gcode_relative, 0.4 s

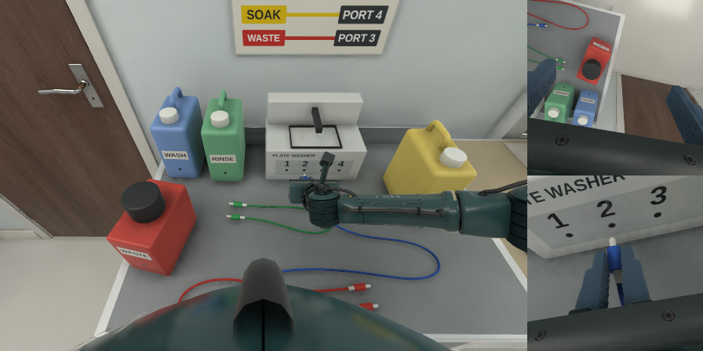R 559 -116 56, 82 0 -57, 0 -100 -1, 14. L 206 286 616, 0 0 -100, 0 100 0, 110. Base. Head 0 48. Camera 108 0 580, 67 0 -74, 0 -100 0

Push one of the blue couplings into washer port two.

T1 G91 G1 X20.0 Y-1.0 Z-4.4 A-0.1 B0.0 C-1.3 S0.0
